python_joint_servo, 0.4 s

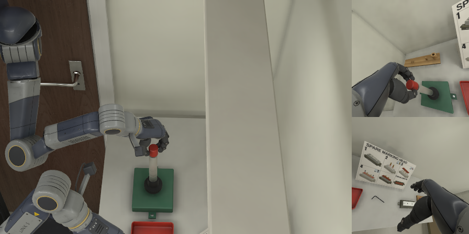R joints 17 64 -28 93 24 -112 22, 566 -175 402, 0 0 -100, 100 0 0, 96, tips 15 -12 123, 21 106 124, 4 106 125, -13 107 122, -28 104 102. L joints -57 45 59 104 -66 -90 29, 483 215 247, -1 1 -100, -57 -82 -1, 25, tips 15 -27 125, 24 -66 126, 6 -67 126, -10 -43 56, -22 -42 50. Torso joints 734. Base. Camera 918 -650 1664, -24 56 -79, 91 42 2
right.servo_j([0.302, 1.119, -0.484, 1.622, 0.417, -1.953, 0.378])
right.gripper.move(0.096)
right.move_thumb(0.015, -0.012, 0.123)
right.move_index(0.021, 0.106, 0.124)
right.move_middle(0.004, 0.106, 0.125)
right.move_ring(-0.013, 0.107, 0.122)
right.move_little(-0.028, 0.104, 0.102)
left.servo_j([-0.997, 0.786, 1.029, 1.811, -1.156, -1.567, 0.500])
left.gripper.move(0.025)
left.move_thumb(0.015, -0.027, 0.125)
left.move_index(0.024, -0.066, 0.126)
left.move_middle(0.006, -0.067, 0.126)
left.move_ring(-0.010, -0.043, 0.056)
left.move_little(-0.022, -0.042, 0.050)
torso.move(0.734)
base.move(0.000, 0.000, 0.000)

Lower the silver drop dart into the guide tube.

left.servo_j([-0.978, 0.846, 1.009, 1.820, -1.200, -1.584, 0.451])
left.gripper.move(0.050)
left.move_thumb(0.015, -0.014, 0.125)
left.move_index(0.024, -0.079, 0.126)
left.move_middle(0.006, -0.079, 0.126)
left.move_ring(-0.010, -0.042, 0.060)
left.move_little(-0.022, -0.041, 0.055)
